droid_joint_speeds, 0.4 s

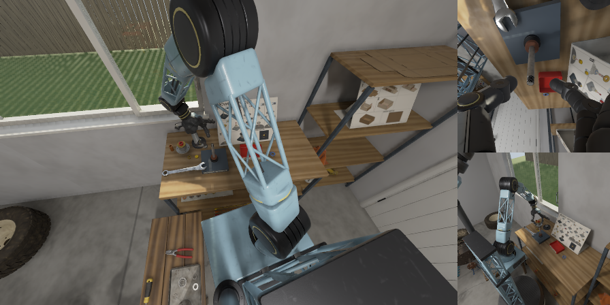R joints -20 29 1 108 -20 64 59, 595 111 212, -18 -40 -90, 90 -43 1, 54, tips 0 -40 176, 30 124 157, 0 38 178, -30 124 157. Torso joints 532. Camera 10 179 855, 57 -20 -80, -33 -94 0

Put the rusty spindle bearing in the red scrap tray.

[0.00, -0.07, -0.03, 0.08, -0.05, 0.03, 0.00, 0.65, 0.000, 0.000, 0.000, 0.000, 0.000, 0.000, 0.000, 0.000, 0.000, 0.000, 0.000, 0.000, 0.000]
